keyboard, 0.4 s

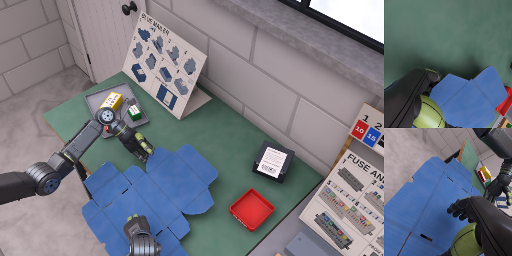R -164 1125 467, 20 96 18, -60 -2 80, 89, tips 15 -5 125, 21 98 125, 4 99 125, -12 99 122, -27 96 107. L -139 1081 765, 71 14 -69, -19 -90 -39, 77, tips 15 -1 124, 21 -93 126, 4 -93 125, -12 -93 122, -27 -92 108. Base. Camera 2012, 0 77 64, 100 0 0

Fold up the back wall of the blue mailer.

R> d41 f7 w13 i4 q3 l5
